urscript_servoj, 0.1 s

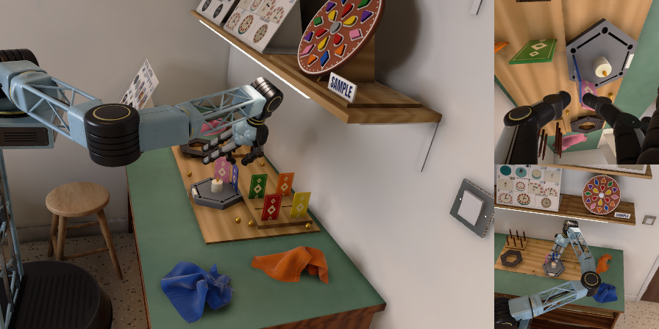R joints 60 92 95 91 108 -88 34, 743 -120 151, -8 35 -93, -99 4 10, 18, tips 0 -21 176, 30 122 160, 0 20 178, -30 118 163. Torso joints 566. Base. Camera 356 -1284 748, 30 84 -45, 95 -28 12
servoj([1.0505, 1.6063, 1.6557, 1.5805, 1.8878, -1.5397, 0.5998])
rq_move(225)
set_thumb([0.000, -0.021, 0.176])
set_index([0.030, 0.122, 0.160])
set_middle([0.000, 0.020, 0.178])
set_ring([-0.030, 0.118, 0.163])
set_torso([0.566])
set_base([0.000, 0.000, 0.0000])

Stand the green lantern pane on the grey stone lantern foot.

servoj([1.1143, 1.6079, 1.6661, 1.6684, 1.8348, -1.4324, 0.8356])
set_thumb([0.000, -0.022, 0.175])
set_index([0.030, 0.125, 0.157])
set_middle([0.000, 0.019, 0.178])
set_ring([-0.030, 0.124, 0.158])
set_torso([0.564])
set_base([0.000, 0.000, -0.0002])
